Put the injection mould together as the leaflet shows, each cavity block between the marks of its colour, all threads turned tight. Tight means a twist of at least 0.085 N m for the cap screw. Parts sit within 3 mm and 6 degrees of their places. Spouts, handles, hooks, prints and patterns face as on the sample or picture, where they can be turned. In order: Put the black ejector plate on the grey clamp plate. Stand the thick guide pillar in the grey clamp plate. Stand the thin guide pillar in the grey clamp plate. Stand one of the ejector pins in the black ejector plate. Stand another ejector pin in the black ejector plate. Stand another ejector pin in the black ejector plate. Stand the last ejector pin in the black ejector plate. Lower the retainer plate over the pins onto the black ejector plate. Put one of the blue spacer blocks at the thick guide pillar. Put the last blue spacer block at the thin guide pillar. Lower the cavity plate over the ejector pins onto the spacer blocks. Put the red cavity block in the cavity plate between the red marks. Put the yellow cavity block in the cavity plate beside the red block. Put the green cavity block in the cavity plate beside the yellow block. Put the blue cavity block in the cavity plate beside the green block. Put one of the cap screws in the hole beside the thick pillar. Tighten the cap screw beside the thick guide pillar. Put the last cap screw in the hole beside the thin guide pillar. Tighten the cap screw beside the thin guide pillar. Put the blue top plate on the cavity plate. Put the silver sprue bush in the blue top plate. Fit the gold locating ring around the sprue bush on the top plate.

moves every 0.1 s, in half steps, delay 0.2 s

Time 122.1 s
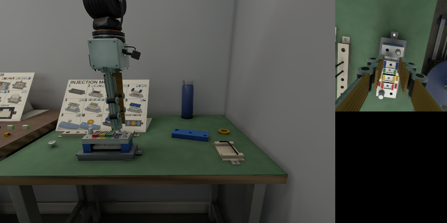C516 R460546380501600500499500400033e432358331

R500500500
R500500500
R500510500
R500520500
R500522500
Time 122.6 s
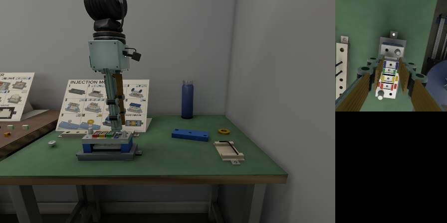C516 R460546379500600500499500400033e432358331

R500518500
R500514500
R500512500
R500510500
R500510500
